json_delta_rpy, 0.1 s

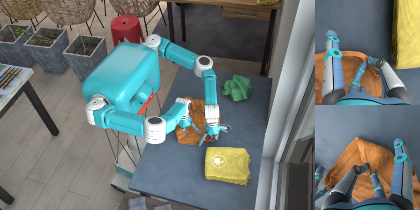R 360 -3 40, 0 0 -100, -25 97 0, 0, tips 0 -2 124, 79 0 121, 0 10 128, -82 0 119. L 518 16 31, 6 -2 -100, 81 -58 6, 0, tips 0 5 124, 85 0 118, 0 -8 124, -85 0 118. Base. Camera 839 -873 1369, -40 54 -74, 87 48 -12

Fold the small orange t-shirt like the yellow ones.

{"right": {"position": {"x": -1.6, "y": -0.1, "z": 4.4}, "rotation": {"roll": 0.0, "pitch": 0.0, "yaw": -0.7}, "index": {"index_x": 1.4, "index_y": 0.0, "index_z": -0.9}}, "left": {"position": {"x": 0.7, "y": 2.0, "z": 6.3}, "rotation": {"roll": -0.2, "pitch": -0.2, "yaw": 0.0}}}
